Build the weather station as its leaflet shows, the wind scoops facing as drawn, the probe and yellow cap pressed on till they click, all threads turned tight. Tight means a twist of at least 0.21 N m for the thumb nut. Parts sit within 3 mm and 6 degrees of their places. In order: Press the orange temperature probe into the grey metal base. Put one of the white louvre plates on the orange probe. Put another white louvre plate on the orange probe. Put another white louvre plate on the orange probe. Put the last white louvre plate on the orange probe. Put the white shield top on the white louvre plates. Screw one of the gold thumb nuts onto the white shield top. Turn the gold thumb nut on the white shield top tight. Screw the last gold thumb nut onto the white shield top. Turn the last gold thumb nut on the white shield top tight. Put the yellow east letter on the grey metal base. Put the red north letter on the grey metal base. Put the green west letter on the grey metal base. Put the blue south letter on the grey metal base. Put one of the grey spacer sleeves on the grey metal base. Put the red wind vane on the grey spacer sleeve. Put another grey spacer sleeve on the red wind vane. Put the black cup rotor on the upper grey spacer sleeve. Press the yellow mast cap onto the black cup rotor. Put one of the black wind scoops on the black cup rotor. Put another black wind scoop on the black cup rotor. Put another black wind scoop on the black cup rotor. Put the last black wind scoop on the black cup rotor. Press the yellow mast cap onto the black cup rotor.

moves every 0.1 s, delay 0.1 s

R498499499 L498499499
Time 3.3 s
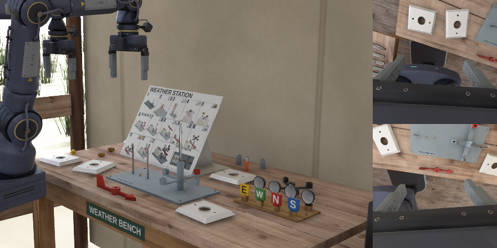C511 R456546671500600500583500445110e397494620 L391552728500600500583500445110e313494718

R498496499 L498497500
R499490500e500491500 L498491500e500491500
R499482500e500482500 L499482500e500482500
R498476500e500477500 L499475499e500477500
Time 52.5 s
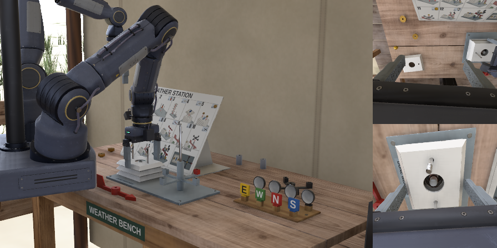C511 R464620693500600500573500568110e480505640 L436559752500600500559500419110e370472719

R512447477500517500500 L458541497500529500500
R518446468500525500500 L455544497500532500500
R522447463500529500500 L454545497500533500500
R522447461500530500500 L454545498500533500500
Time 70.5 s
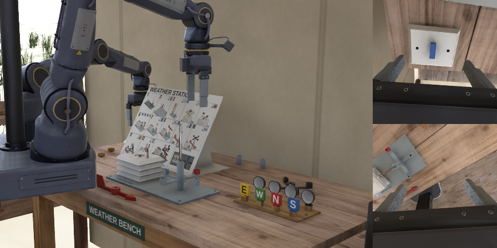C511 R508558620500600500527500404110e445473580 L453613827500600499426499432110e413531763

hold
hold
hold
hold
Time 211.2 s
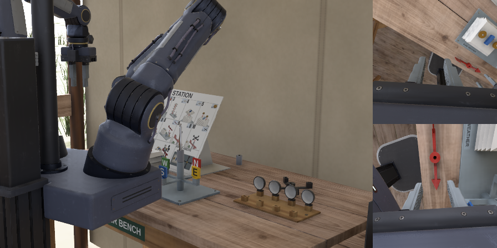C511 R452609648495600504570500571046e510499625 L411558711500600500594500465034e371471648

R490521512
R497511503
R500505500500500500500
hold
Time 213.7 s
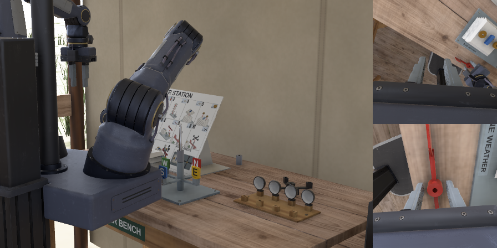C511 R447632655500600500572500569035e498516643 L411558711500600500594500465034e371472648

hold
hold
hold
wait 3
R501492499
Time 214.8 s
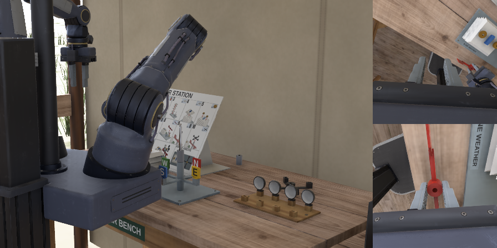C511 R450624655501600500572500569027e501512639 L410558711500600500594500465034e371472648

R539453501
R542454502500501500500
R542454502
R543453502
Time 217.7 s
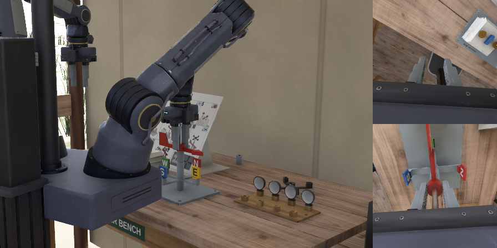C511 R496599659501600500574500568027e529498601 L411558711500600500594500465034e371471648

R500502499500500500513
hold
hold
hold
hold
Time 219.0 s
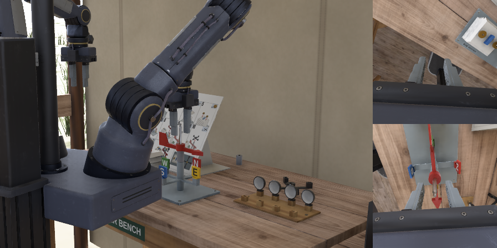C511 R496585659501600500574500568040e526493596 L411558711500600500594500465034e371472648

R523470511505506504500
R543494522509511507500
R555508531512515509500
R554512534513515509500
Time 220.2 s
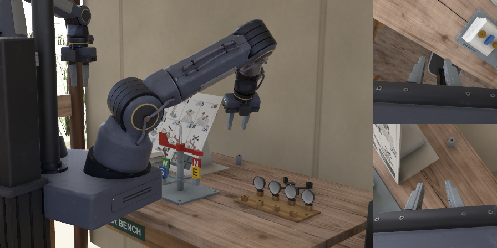C511 R543592702490586551598500520040e542515597 L411558711500600500594500465034e371471648

R510540552513512501500
R508541551512511500500
R506540548511510500500
R504535542509508500500
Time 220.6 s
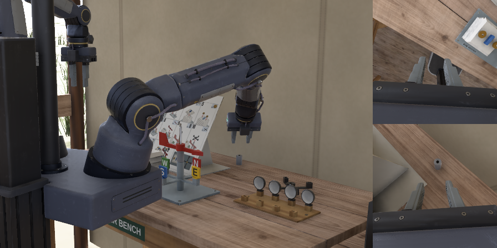C511 R548609723498576565600500503040e542531611 L411558711500600500594500465034e371471648

R502527531506506500500
R500517520
R499507509
R498502502501500500500
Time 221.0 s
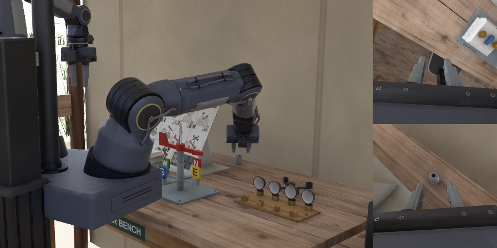C511 R550619735502571570600500496040e537544622 L411558711500600500594500465034e371471648

hold
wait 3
R499499500
R498499500
hold
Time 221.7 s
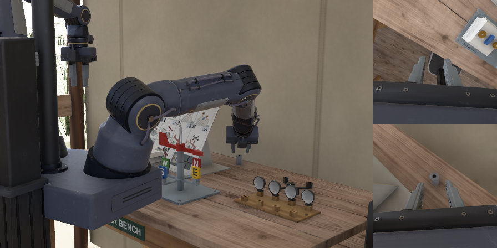C511 R549619735502571571600500496040e537545623 L411558711500600500594500465034e371471648

hold
hold
R500504504
R500510509
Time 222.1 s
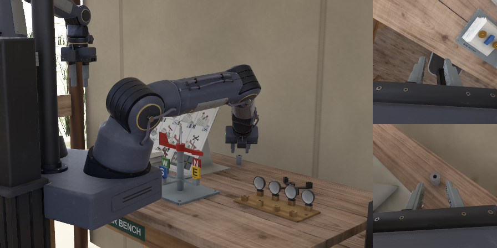C511 R549619735502571571600500496040e537545623 L411558711500600500594500465034e371471648

R499517515
R499519518
R499517517
R500512512
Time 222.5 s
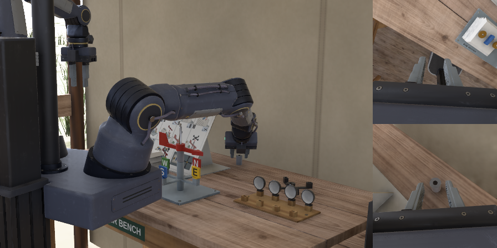C511 R549626742502571570600501497040e533554628 L411558711500600500594500465034e371471648

R500505506
R500501501
hold
hold
R499499499500500500460
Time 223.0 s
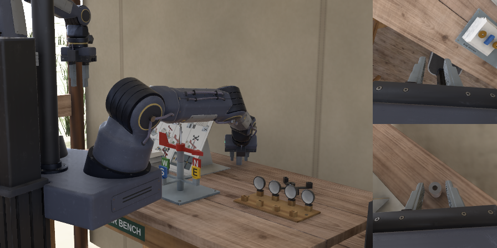C511 R549629745502571571600500497040e529560632 L411558711500600500594500465034e371471648

hold
hold
hold
hold
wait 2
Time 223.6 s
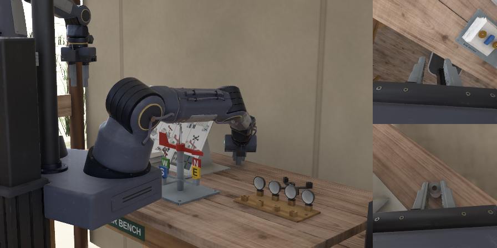C511 R549629745502571570600500497021e529560632 L411558711500600500594500465034e371471648

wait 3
R500490498
R499480496
R496467485500497500500
R492460471500494500500e527460469
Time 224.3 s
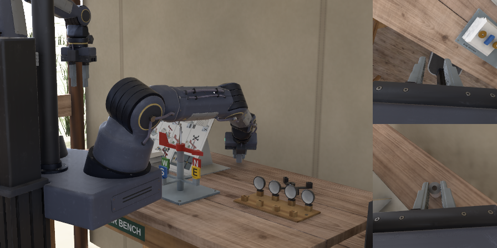C511 R549625744502571571600500496020e530556631 L411558711500600500594500465034e371471648

R490454457500491500500e532455455
R486454450500489500500
R484454447500487500500
R481455447500487500500
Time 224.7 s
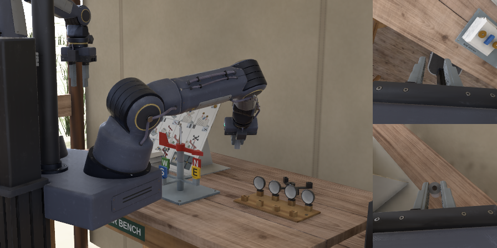C511 R546608729495571571600500507020e541538615 L411558711500600500594500465034e371471648

R479458447500487500500
R476460448500487501500
R472462446500486501500
R468464446500485500500e504485450
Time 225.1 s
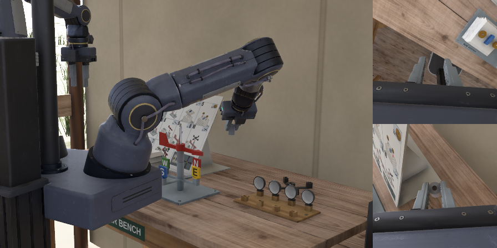C511 R538591708483571569597500524020e547524593 L411558711500600500594500465034e371471648

R464467447500485500500
R461469448500485500500
R457473450499484501500
R454476451499484501500
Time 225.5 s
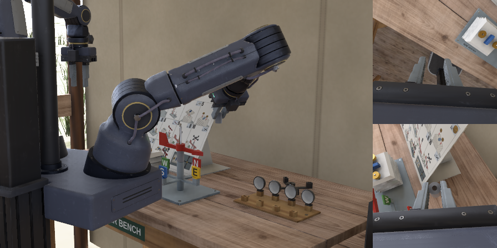C511 R524577686470571564590499543020e547516573 L411558711500600500594500465034e371472648

R450478451500484500500
R450481453500485500500e491492468
R455489463500487500500
R464499474500490501500
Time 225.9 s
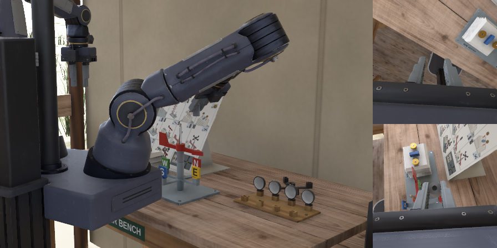C511 R505569667457571556579500561020e543510558 L411558711500600500594500465034e371472648

R478509486
R491513495
R498509499
hold
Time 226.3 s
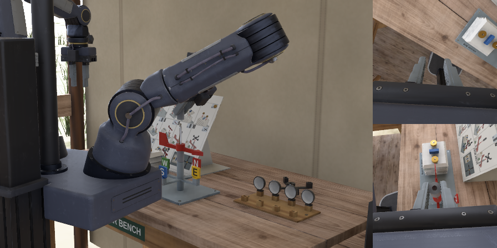C511 R495571660452571552574500568020e543511556 L411558711500600500594500465034e371472648

R499500499
hold
hold
R500503499
R500508499
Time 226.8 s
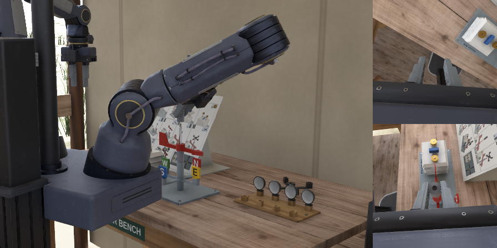C511 R495572660452571552574500568020e543512556 L411558711500600500594500465034e371472648

R499516499
R499524499
R499531499
R500533498
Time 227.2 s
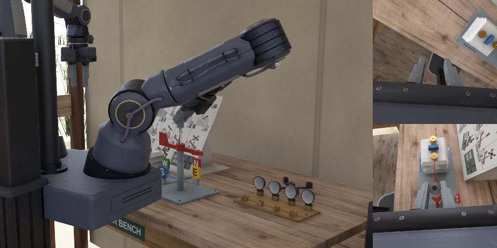C511 R495579660452570552574500568020e545514557 L411558711500600500594500465034e371472648

R500526498
R500517498
R500507498
R500502498
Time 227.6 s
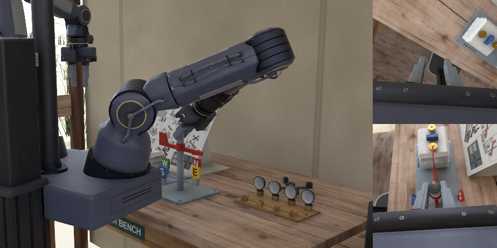C511 R495590660452571552574500568020e547519561 L411558711500600500594500465034e371472648

hold
hold
R500501498500499500526
hold
hold
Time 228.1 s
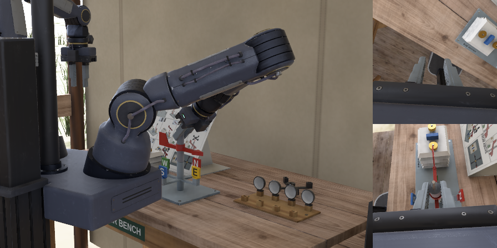C511 R495590660452570552573500568020e547519561 L411558711500600500594500465034e371472648

hold
hold
hold
hold
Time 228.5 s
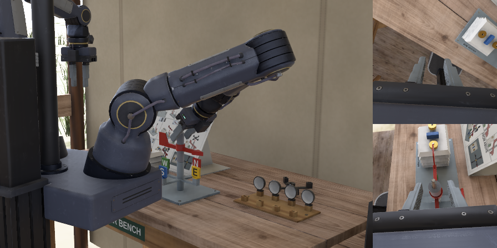C511 R495590660452571552573500568046e548519561 L411558711500600500594500465034e371472648

hold
R501496497
R505491493
R514485488499501499500
R526482485498502498500
R541490491494504495500e494493485
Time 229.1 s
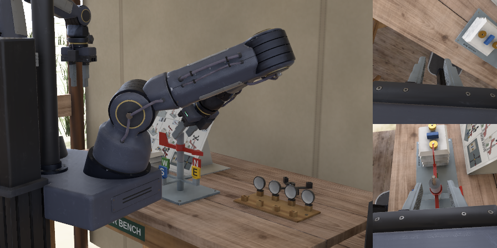C511 R497588658452571552573500568046e546518556 L411558711500600500594500465034e371472648

R555507502490506492500
R562521512487508490500
R563526514487509489500
R564525513486509489500
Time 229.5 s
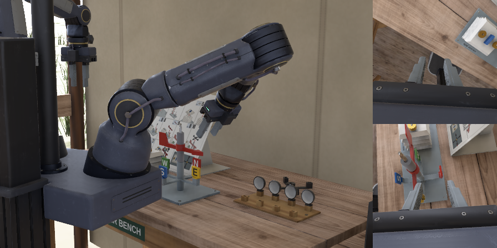C511 R519589657463581545579501562046e545516557 L411558711500600500594500465034e372471648

R564525512485509489500
R566525513485509490500e507512542
R565525513485509490500e507518543
R564525512484509491500
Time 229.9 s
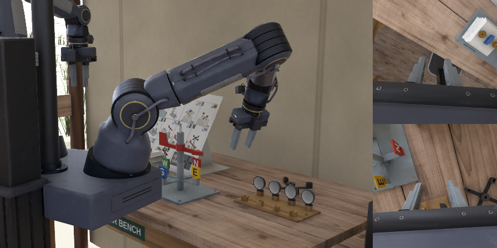C511 R545599663480593531586501552046e547517572 L411558711500600500594500465034e371471648

R563524512484509491500
R561525512485509491500
R557525511486508492500
R543523508489506494500
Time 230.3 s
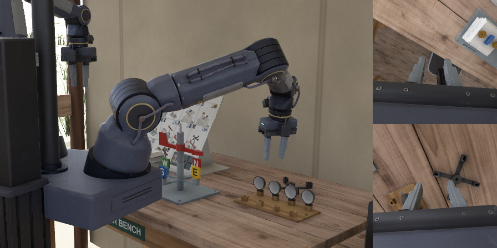C511 R572610668494599511592501540046e549527591 L411558711500600500594500465034e371472648

R524521505493503496500
R509515502
hold
hold
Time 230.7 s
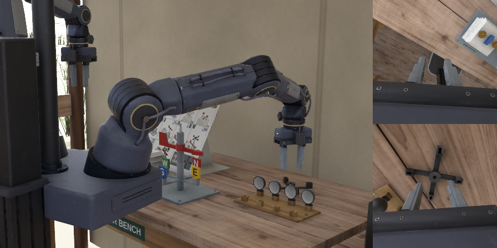C511 R584618670499600500594501535046e547537604 L411558711500600500594500465034e371472648

hold
R499507499
R498515498
R498525498
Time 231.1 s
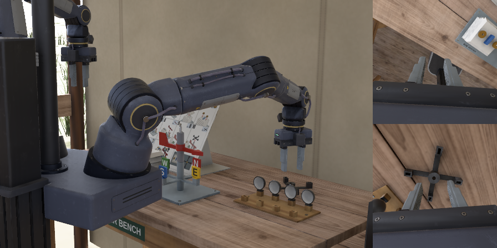C511 R584619670500600500594500535046e547538605 L411558711500600500594500465034e371472648

R499527499
R499525499
R499517499e501515502
R499509499
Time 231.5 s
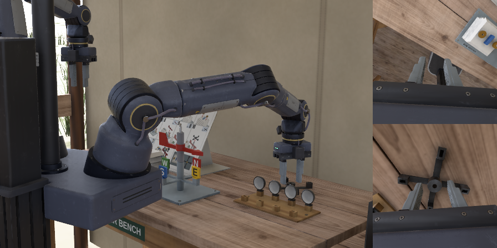C511 R584630670500600500594500535046e547544606 L411558711500600500594500465034e371472648

hold
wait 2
R499499499500500500460
R499498499500500500460
R499498499500500500460
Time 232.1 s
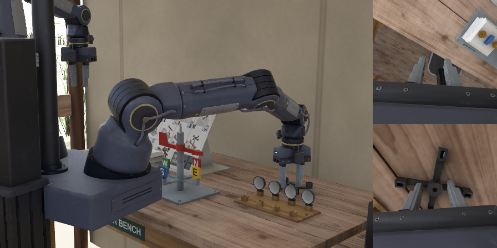C511 R584633670500600500594500535046e547546606 L411558711500600500594500465034e371472648

hold
R499499500500500500460
hold
hold
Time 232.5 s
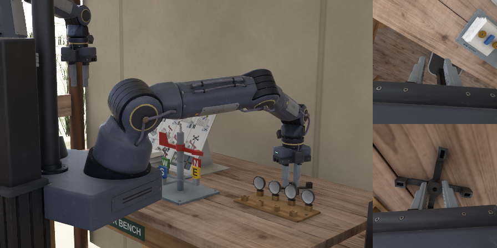C511 R584632670500600500594500535026e547546606 L411558711500600500594500465034e371472648

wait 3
R499492499
R497483498
R484471497500497500500
R469465496500494500500
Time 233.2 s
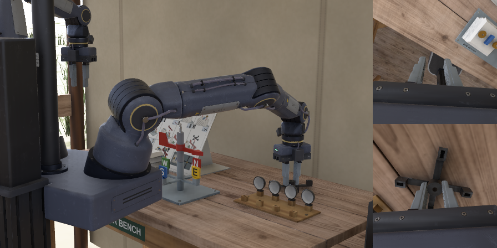C511 R583629670500600500594500535026e547544605 L411558711500600500594500465034e371472648

R456462494500491500500
R447463493500489500500e497460480
R444464492500488501500
R445465492500488501500
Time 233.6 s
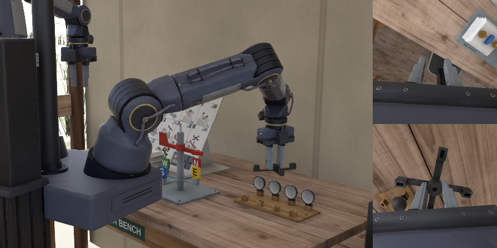C511 R567615668501600500589499546026e547527597 L411558711500600500594500465034e371472648

R443464493500488501500
R443464493499488500500
R443464493499488501500
R443464492500488501500e486474493
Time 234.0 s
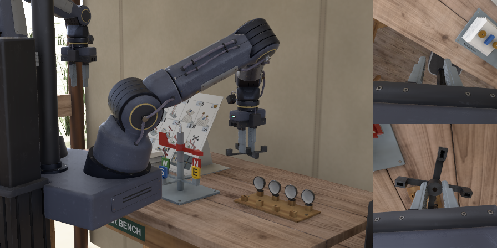C511 R545601665501600500580499560026e542512592 L411558711500600500594500465034e371471648

R443464492500488501500e486477493
R444464493500488500500e485478496
R443464494500487500500
R445466493500488501500
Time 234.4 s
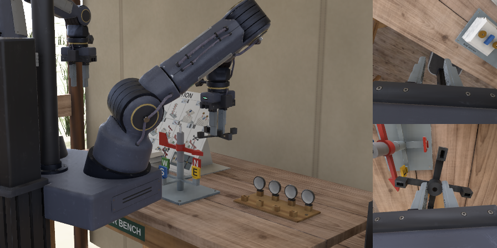C511 R522586662500600500568500573026e536501589 L411558711500600500594500465034e371472648

R447470493500489501500
R452476494500490501500
R468492496500493500500
R483506497500496500500
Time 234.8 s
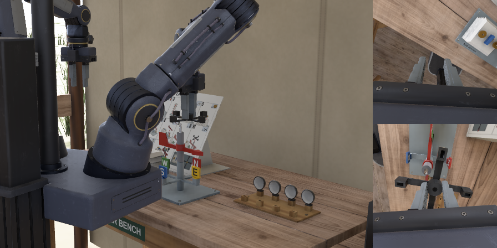C511 R500574659500600500556500583026e529494589 L411558711500600500594500465034e371472648

R495510499
hold
R500500499
hold
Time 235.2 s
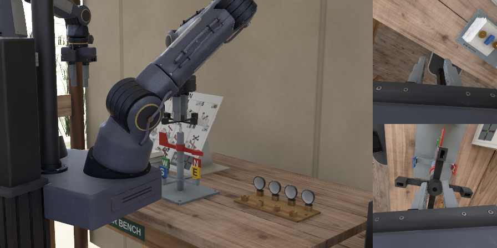C511 R496576659500600500553500585026e529494591 L411558711500600500594500465034e371472648

hold
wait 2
R501500499
hold
hold
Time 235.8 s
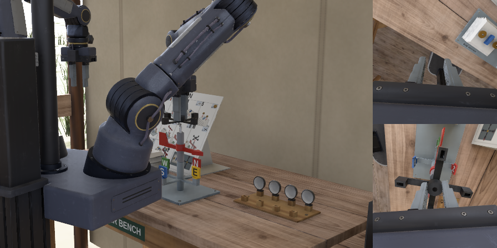C511 R496576659500600500553500585026e529494591 L411558711500600500594500465034e371472648

hold
R499502499
R499507499
R499514499e506509507
R500519499
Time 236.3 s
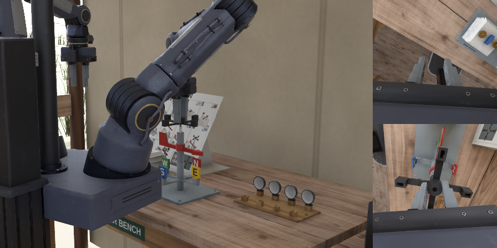C511 R496578659500600500553500585026e529494591 L411558711500600500594500465034e371472648

R500518499
R499513499
R499506499
hold
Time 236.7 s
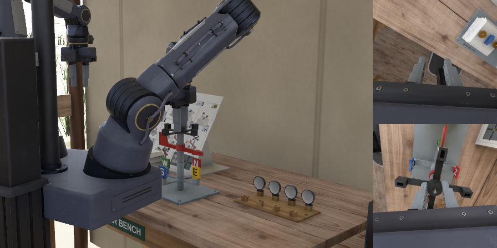C511 R496585659500600500553500585026e531498594 L411558711500600500594500465034e371471648

R500502499
hold
R500502499500500500514 L500499499500500500503
hold
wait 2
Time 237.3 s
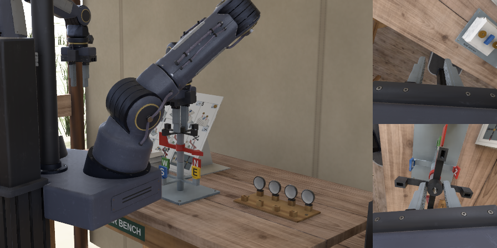C511 R496585659500600500553500585038e531498594 L411558711500600500594500465037e371471648

R500500499 L499500500
R500494499 L497504504
R500485498500501500500 L496510511
R504471496500507500500 L492519523500499500500
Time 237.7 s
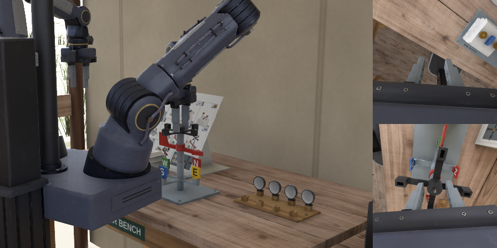C511 R496584659500600500553500585040e531498594 L410559712500600500594500465037e372472649

R511462492500514500500 L489529533
R521467485500527500500 L486536541
R529479478500538500500e487481464 L486538544501499500500
R534485474500543500500e486483464 L485539546
